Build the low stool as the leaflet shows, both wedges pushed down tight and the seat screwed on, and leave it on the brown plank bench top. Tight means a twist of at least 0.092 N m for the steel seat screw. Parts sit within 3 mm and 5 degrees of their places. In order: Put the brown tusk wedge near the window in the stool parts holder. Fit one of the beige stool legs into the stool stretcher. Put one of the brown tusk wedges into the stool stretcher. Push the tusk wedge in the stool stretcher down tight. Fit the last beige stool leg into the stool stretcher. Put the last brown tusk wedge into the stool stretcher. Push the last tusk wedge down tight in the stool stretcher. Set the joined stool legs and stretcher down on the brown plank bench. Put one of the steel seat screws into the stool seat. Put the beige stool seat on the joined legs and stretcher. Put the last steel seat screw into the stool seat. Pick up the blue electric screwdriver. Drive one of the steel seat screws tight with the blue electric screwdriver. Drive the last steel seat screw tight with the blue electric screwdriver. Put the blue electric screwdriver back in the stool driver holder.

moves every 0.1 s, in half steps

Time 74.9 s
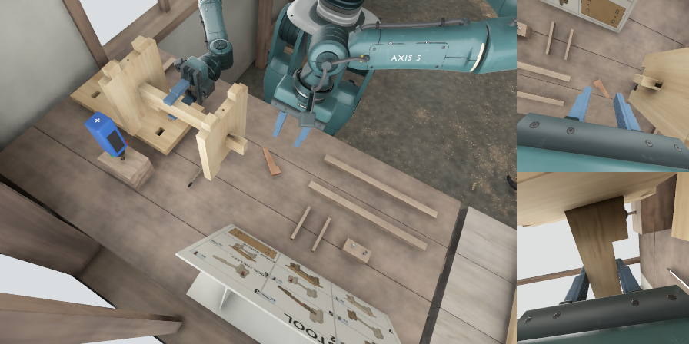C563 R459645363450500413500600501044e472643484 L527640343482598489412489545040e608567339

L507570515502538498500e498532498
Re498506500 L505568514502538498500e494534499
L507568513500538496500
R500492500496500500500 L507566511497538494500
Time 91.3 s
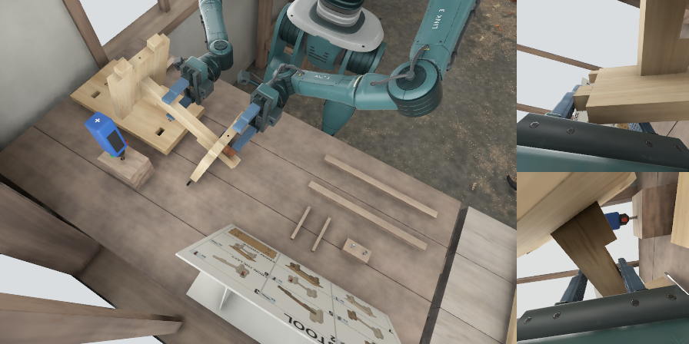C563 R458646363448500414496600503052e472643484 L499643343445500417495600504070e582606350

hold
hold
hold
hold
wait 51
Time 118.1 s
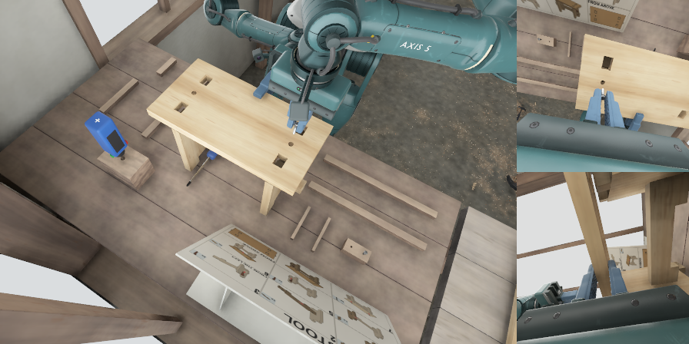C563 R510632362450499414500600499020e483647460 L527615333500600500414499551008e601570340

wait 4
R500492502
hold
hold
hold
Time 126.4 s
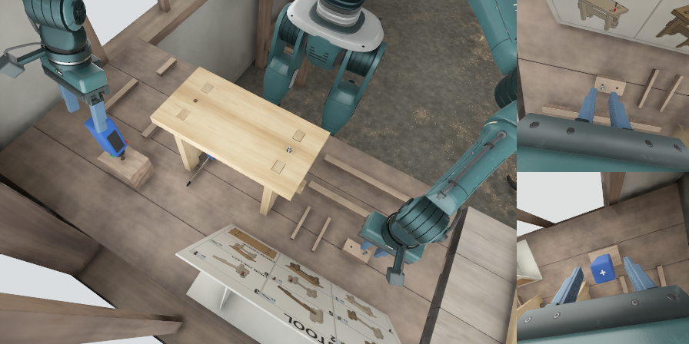C563 R426630342485597479418500557070e451562426 L577673292500600501414500551022e626593343

hold
R500502500
hold
hold
R504504502498494500500 L500512500
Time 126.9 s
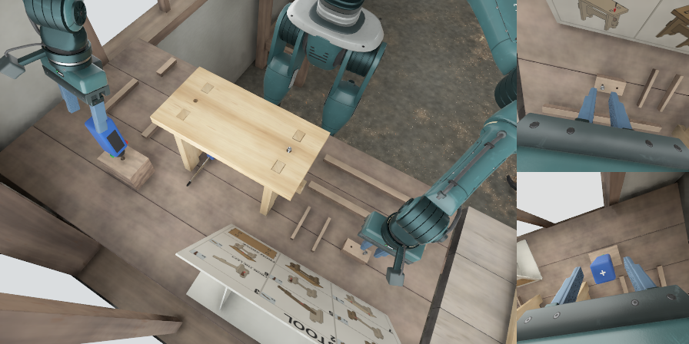C563 R426630342485597479418500557070e451562426 L577673292500600501414500551022e626593343

R510512503498488500500 L500524498
R508526503500490500500 L500532498
R504542500500494500500 L502532500
R502552500 L502528500
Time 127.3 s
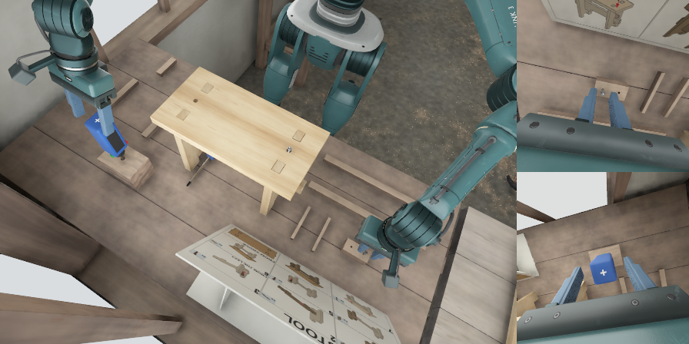C563 R427635343486596477414500552070e450564427 L577678291500600501414500551022e624596343

R502552500 L500524500498500500478
R500550500
R500548500 L500504500
R500542500
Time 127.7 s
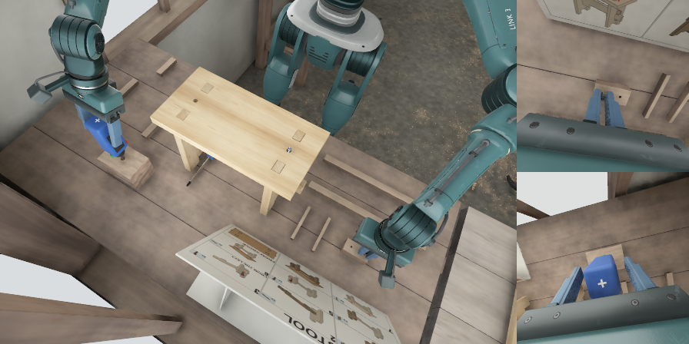C563 R427645343487596477414500551070e450570425 L577682291500600500414500551009e623598343

R500532500
R500518500
hold
hold
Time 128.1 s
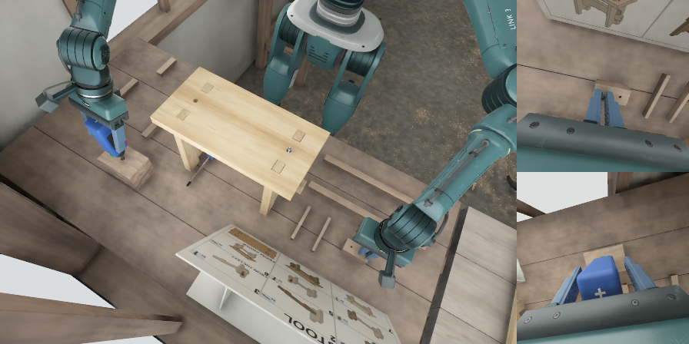C563 R427651343487596477414500551070e450573425 L577682291500600500414500551008e623598343

R500498500500500500460
R500500500500500500460
R500500500500500500460
R500500500500500500460
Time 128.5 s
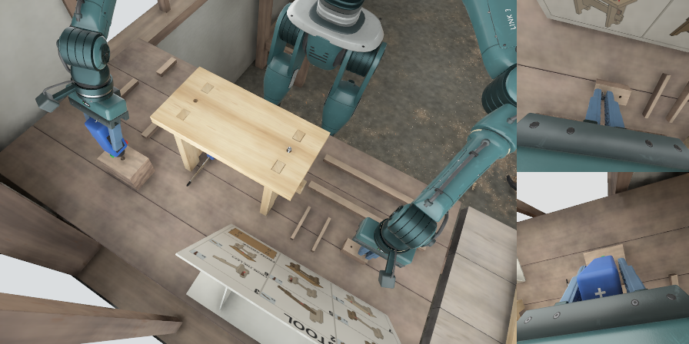C563 R428650343487596477414500551047e450573425 L577682291500600500414500551008e623598343

R498500500500500500460
R498500500500500500490
R500500500500500500490
R500500500500500500490
hold
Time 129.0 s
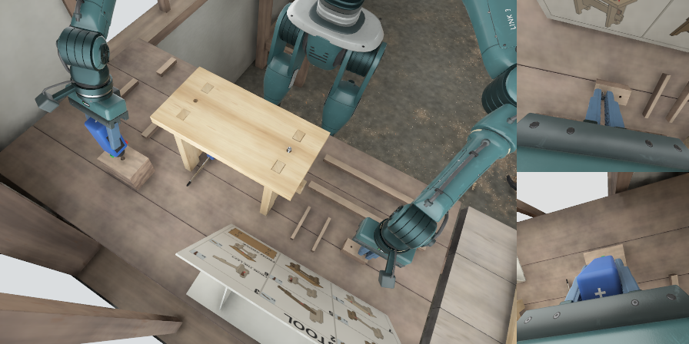C563 R427650343487596477414501551042e450573425 L577682291500600500414500551008e623598343

hold
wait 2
L500478500
L500454500
L496438502
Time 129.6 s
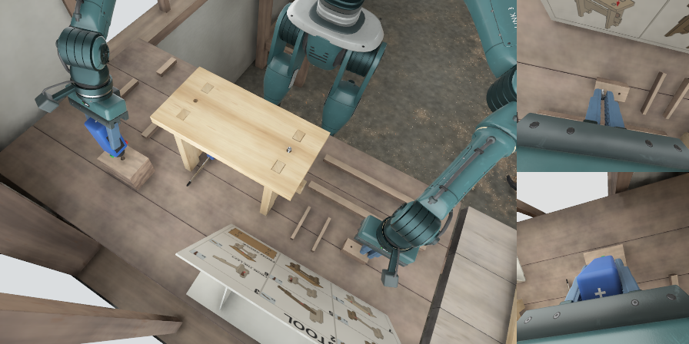C563 R427650343487596477414501551042e450573425 L577677291500600500414500551008e625596343

L489432509
L472420519502500500500
L459412530
L451408539e501458494
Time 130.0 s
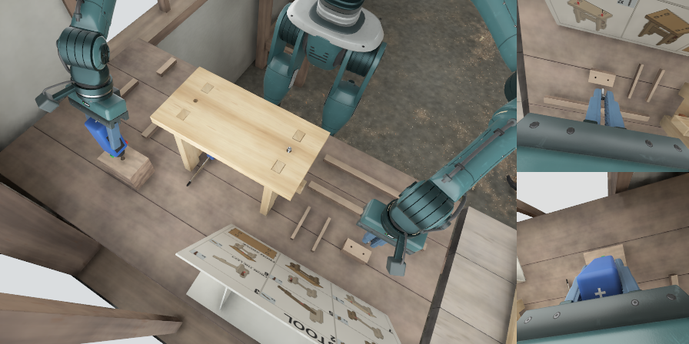C563 R427650343487596477414500551042e450573425 L572661295500600500414500551008e628589342

L449408539e493460493
L446408541e487464493
L442412545e479466492
L436418548e469466491
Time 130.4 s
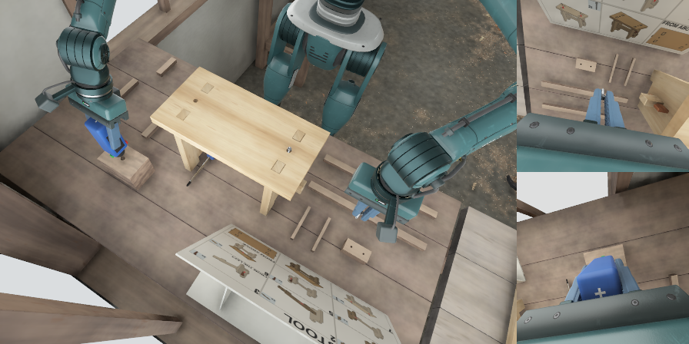C563 R427650343487596477414500551042e450573425 L561642304500600500414500551008e626581341

L432422550
L429428555
L425434559
L421442561
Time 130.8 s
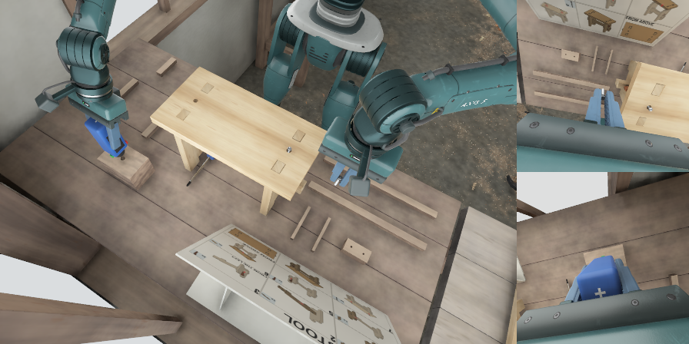C563 R427650343487596477414501551042e450573425 L549628313500600500414501551008e617575339

L419448562
L417450564e428472501
Re498500500 L415456564e428470507
L414464566
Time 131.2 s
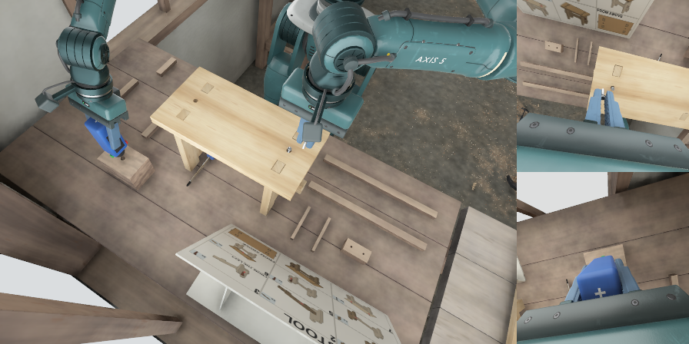C563 R427650343487596477414500551042e450573425 L529616328500600500414501551008e602570339

L412480568
L412496566
L412518566
L413534564
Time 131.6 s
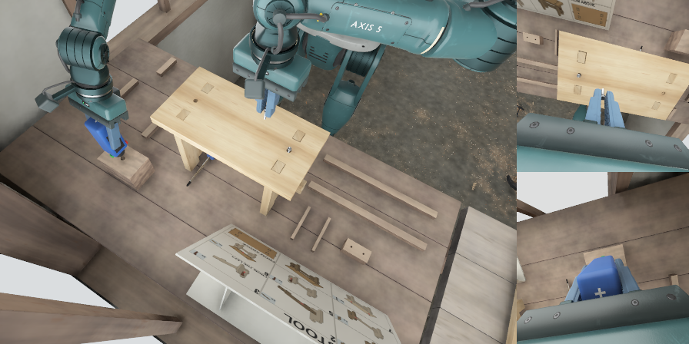C563 R427650343487596477414501551042e450573425 L511614342501600500414501551008e585569343

L413540562498500500500e417512534
L411538560e417510542
L409530561e412508552
L409524557e415508560
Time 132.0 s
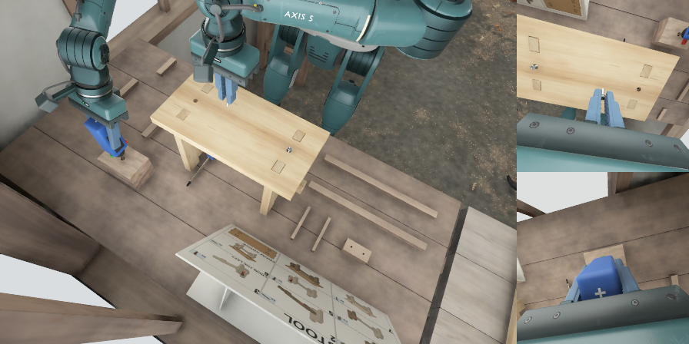C563 R427650343487596477414500551042e450574425 L492622355501600499414501551008e566571352

L410516552
L428510543
L451508531498500502500
L475504512
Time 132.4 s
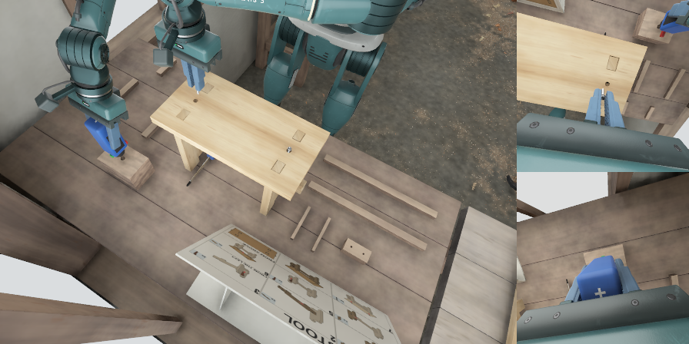C563 R427650343487596477414501551042e450573425 L477625364501600499414501551008e551573365

hold
hold
L500500500
L500502500
